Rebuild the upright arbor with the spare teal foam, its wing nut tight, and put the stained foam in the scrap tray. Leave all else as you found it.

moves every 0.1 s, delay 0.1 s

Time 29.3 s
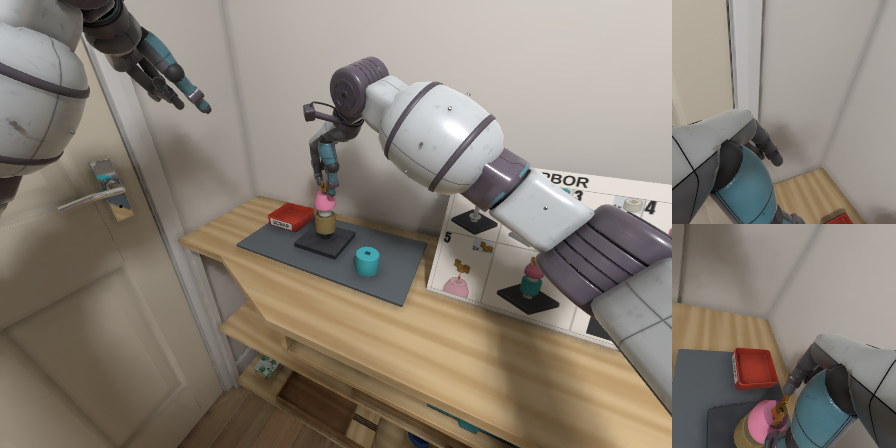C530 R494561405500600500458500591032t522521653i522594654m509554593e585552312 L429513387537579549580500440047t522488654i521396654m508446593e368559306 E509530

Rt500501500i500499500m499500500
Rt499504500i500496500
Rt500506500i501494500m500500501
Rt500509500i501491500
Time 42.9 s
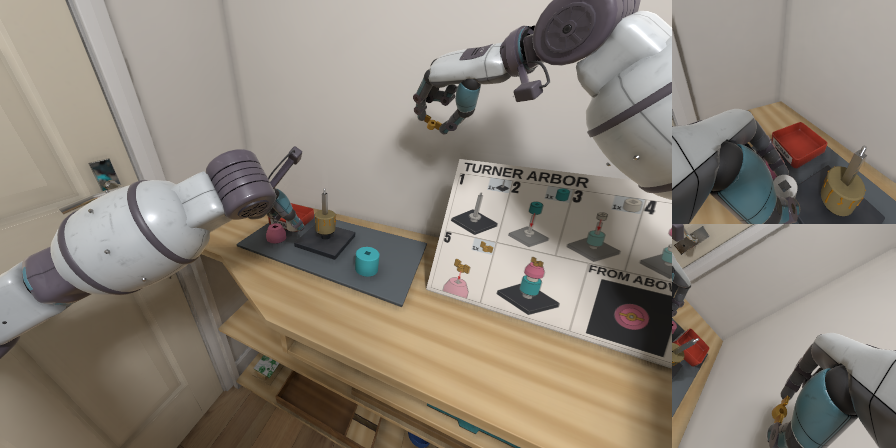C530 R553522397501579561424461552020t522530653i523585654m509556578e633553283 L473582388545581539565500424015t521468653i523419655m509445579e369577301 E509530

L495536496e492512486
L498531498e496511490
L499527499t501489497i501511497e498509493
L500517500t500496499i500504499
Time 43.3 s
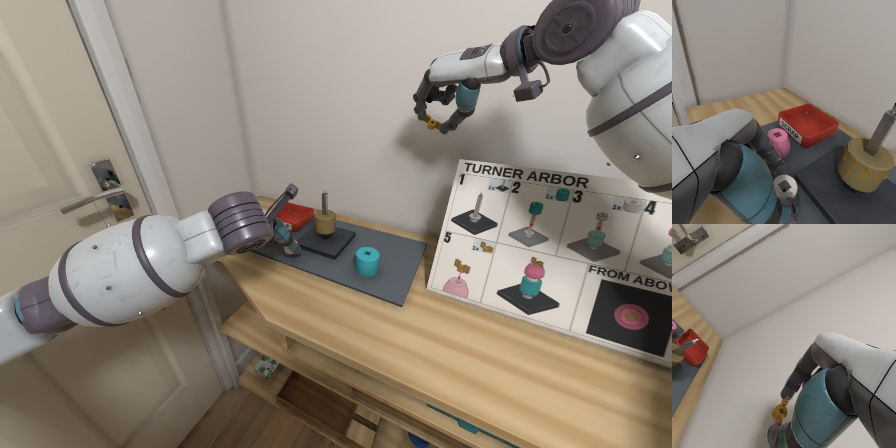C530 R553522397501579561424461552020t522530653i523585654m509556578e633553283 L471596386545581539565500424015t521468653i523419655m509445579e364583294 E509530

L500508500t500501500i500499500
hold
Lt500501500
Li500499500
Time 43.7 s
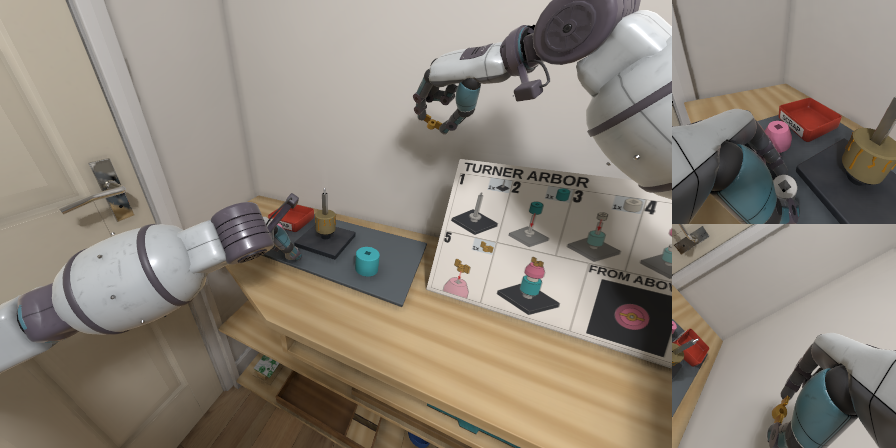C530 R553521397501579561424461552020t522530653i523585654m509556578e633553283 L471600386545581539565500424018t521469653i523417655m509445579e364584293 E509530

Lt500503500i500497500
L499499499t500501500i500498500m500500502
L494490495t500504500i499495500m500501503
L489478491t500506500i499493500m500501507
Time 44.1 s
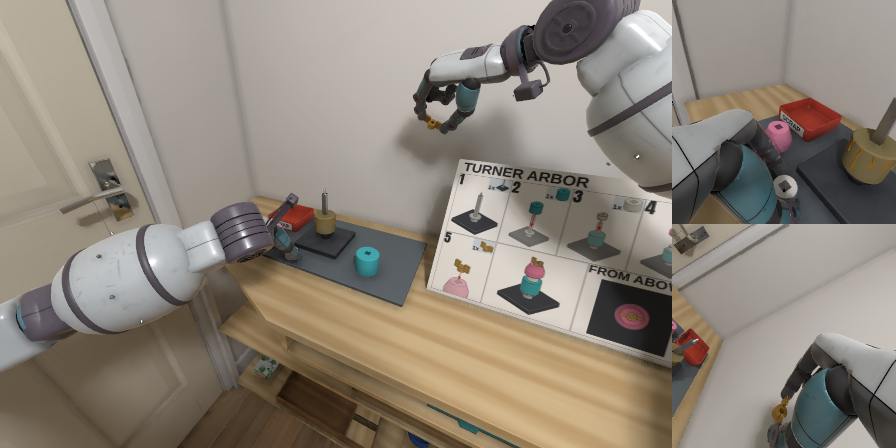C530 R553521397501579561424461552020t522530653i523585654m509556578e633553283 L471599386545581538565500424021t521471653i523415655m509445580e364584293 E509530

L490468490t501509500i499491500m500500507
L497465494t500510500i499490500m500500508e498484506
L510466504t500511500i499489500m500500506e512487518
L523468514t500509500i500491500m500500505e526492529
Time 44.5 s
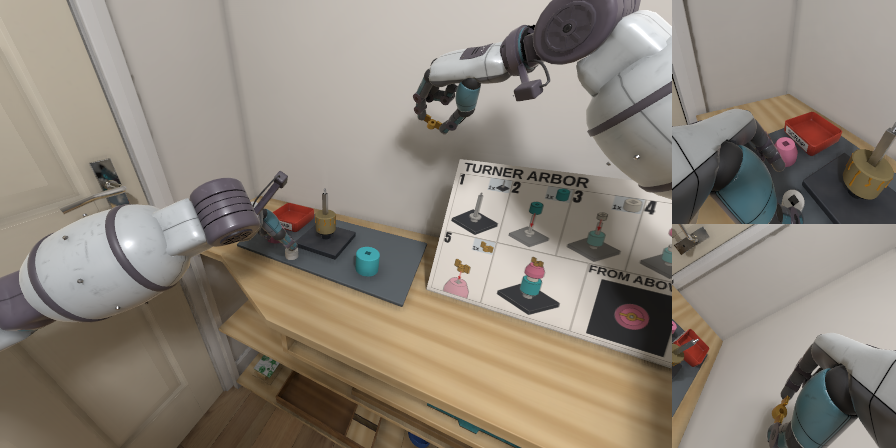C530 R553521397501579561424461552020t522530653i523585654m509556578e633553283 L468586383545580539565500424037t521482653i521404655m509446589e362579293 E509530

L531469520t500505500e535495534
L533470521e538493534
L530473519e535492529
Rt500514497i502487497 L524478515e529492523
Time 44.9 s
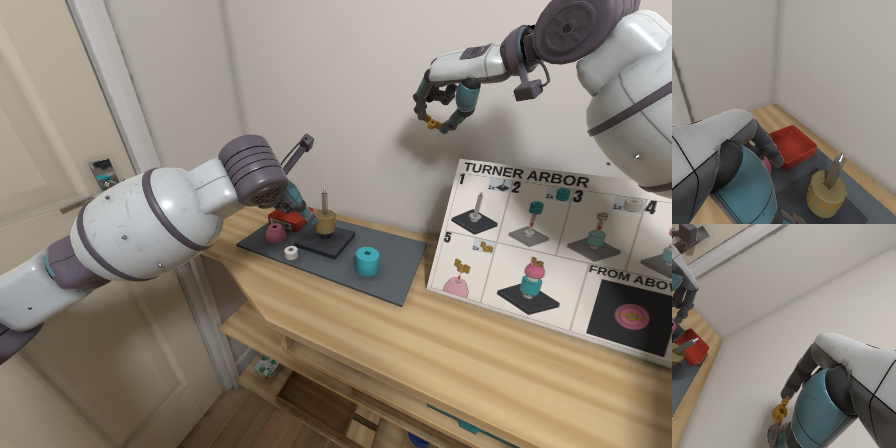C530 R553522397501579561424461552020t522530653i523585654m509556578e633553283 L481573391545581538565500424047t521488653i522397655m509446593e374576306 E509530

L514487509
hold
hold
hold
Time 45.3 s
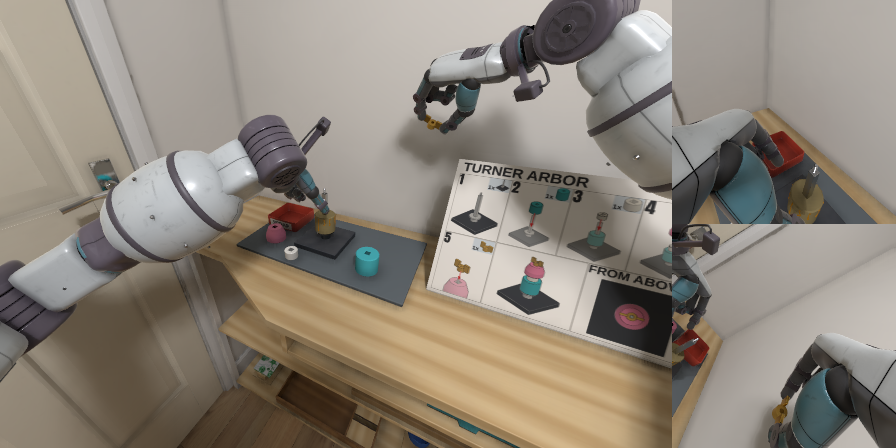C530 R553522397501579561424461552020t521530653i523585654m509556578e633553283 L486569394545581538565500424047t521488653i522397655m509446593e382574312 E509530

L505513508
L510525517
L512530520
L512527517t500497500e510509503
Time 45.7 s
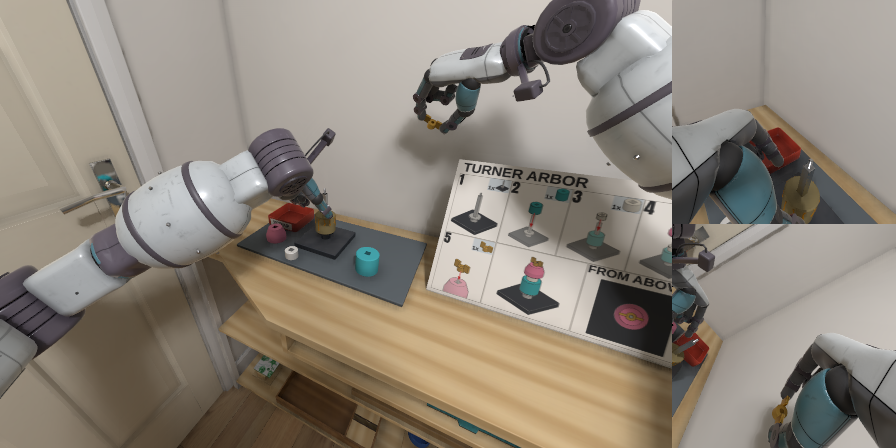C530 R553521397501579561424461552020t521530653i523585654m509556578e633553283 L488575399545581538565500424047t521488653i522397655m509446593e384577313 E509530

L511524513t500493500i500504500
R500499499 L510519509t500490500i500507500
L506511505t500489500i500510500
Lt500490500i500510500
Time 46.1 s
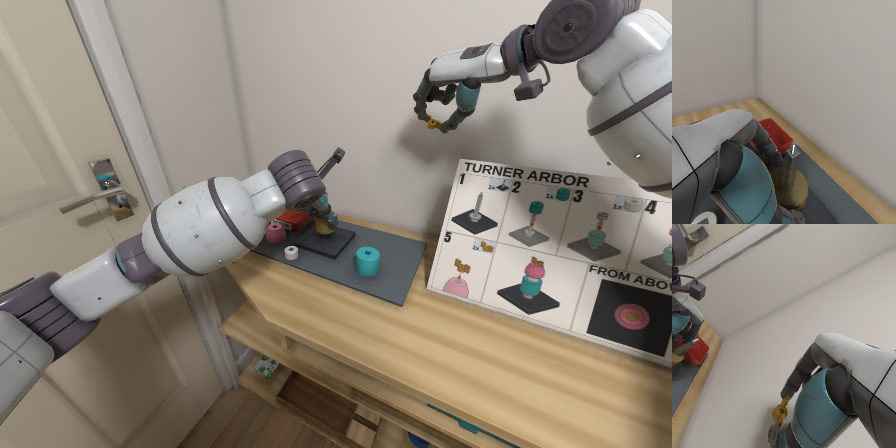C530 R553521397501579561424461552020t521530653i523585654m509556578e633553283 L493584404545581538565500424037t521480653i522402655m509446593e388580314 E509530

Lt500501500i500501500
Lt501498499i501503499m500500499
Lt501492498i501509498m500500496
Lt501486498i502513498
